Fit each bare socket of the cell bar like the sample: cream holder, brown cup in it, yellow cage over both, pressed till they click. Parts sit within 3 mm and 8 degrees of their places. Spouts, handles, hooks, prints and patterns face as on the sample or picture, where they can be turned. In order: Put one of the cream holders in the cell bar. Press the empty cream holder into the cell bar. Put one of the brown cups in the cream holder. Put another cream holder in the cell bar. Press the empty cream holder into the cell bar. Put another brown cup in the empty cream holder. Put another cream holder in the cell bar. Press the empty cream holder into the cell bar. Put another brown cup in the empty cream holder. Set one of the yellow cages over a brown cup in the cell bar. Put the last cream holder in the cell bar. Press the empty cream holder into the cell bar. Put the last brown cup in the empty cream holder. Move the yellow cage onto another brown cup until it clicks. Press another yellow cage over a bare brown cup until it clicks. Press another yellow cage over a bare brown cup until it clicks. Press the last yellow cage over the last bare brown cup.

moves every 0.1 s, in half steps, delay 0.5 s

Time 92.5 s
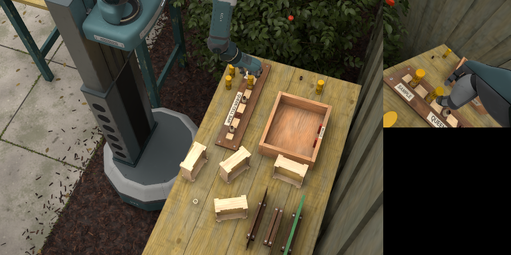C560 R527882524502600508596500473019t515523624i515571625m507543570e499742524

R450494398500534498500
R450494398500534498500
R450496400502534498500
R450496400502536498500
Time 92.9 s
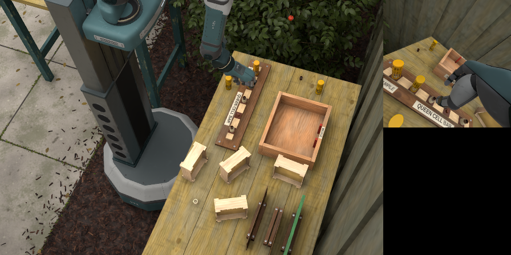C560 R520879509504600509591500458020t515523624i515572626m506543574e495739514

R450494400502536498500
R450494402504536496500
R450494404504536496500
R450496404502536494500
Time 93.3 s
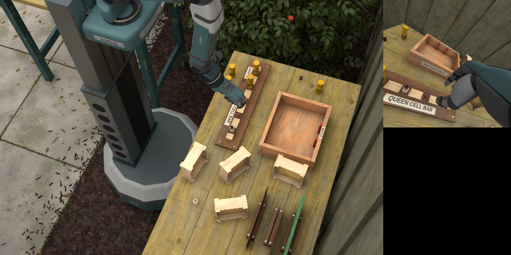C560 R510877488507599509578500437020t515522624i515571626m506543574e488738498

R450496402502536494500
R448496402502534494500
R448496402502534494500
R448498402502532494500
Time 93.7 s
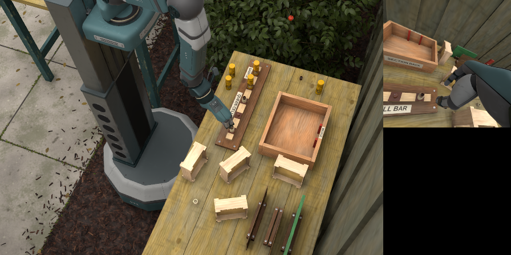C560 R500876468512599509558500419020t515522624i515571626m506543574e478737484

R448502400502530494500
R448506400500528496500
R448510402500526496500
R450526408498522496500
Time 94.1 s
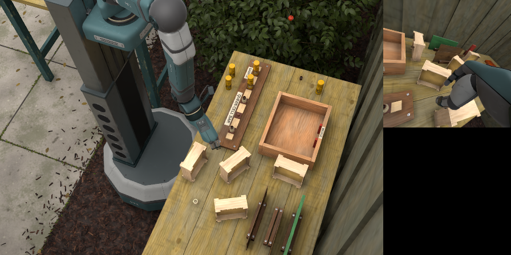C560 R490875448519598507536500407020t515522624i515571626m506543574e466736474

R454544416498518498500
R464568436500512500500
R474586454500508500500
R482586470498506500500
